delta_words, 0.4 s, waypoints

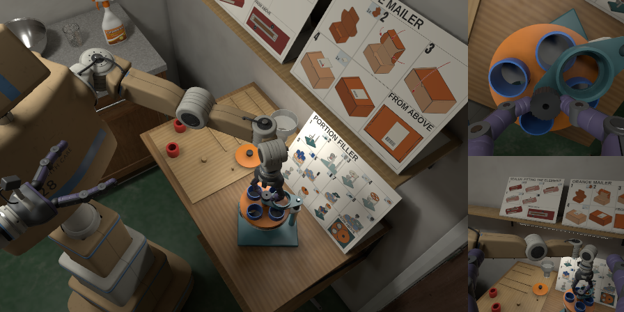R -292 620 411, 61 7 79, 79 -1 -61, 126, tips 0 -74 146, 0 74 147. L 104 1060 587, 0 100 0, 87 0 -48, 24, tips 0 20 145, 0 -20 146. Base. Camera 1289, 0 82 57, 100 0 0

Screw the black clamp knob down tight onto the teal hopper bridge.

R away 1 tipaway 0 L left 1 tipaway 0 open 1t500502500i500498500 B500500500
